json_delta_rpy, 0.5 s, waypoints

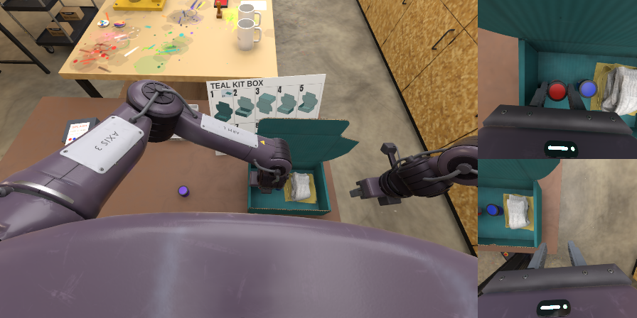R 307 -362 171, 14 0 -99, 16 -99 2, 42. L 372 -79 45, 26 0 -97, -1 -100 -1, 39. Base. Camera 117 -1 740, 45 2 -89, 5 -100 0

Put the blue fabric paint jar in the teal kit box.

{"right": {"position": {"x": 0.1, "y": 0.1, "z": 0.0}}, "left": {"position": {"x": -0.2, "y": -0.1, "z": -10.5}, "rotation": {"roll": -0.1, "pitch": 0.0, "yaw": 0.0}, "grip": 0.00}, "base": {"forward": 0.0, "left": -0.1, "turn_left": 0.0}}
